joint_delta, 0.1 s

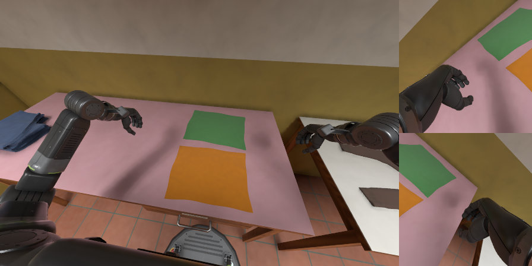R joints 50 74 -45 114 66 -65 33, 460 -346 996, -1 5 -100, 100 10 0, 29, tips 15 25 124, 21 69 125, 4 69 125, -13 70 121, -28 72 110. L joints 24 53 -3 115 55 -87 19, 453 354 999, 0 -5 -100, -100 8 0, 29, tips 15 -24 124, 21 -69 125, 4 -69 125, -13 -69 121, -28 -71 109. Torso joints 327. Base. Head 9 46. Camera 79 10 1419, 68 10 -73, 15 -99 0

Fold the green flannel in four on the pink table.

R500500500501499499501500t500500500i500500500m500500500r500501500l500500500 L499500501500501500500499t500500500i500500500m500499500r500500500l500500500 B501492500 E501500
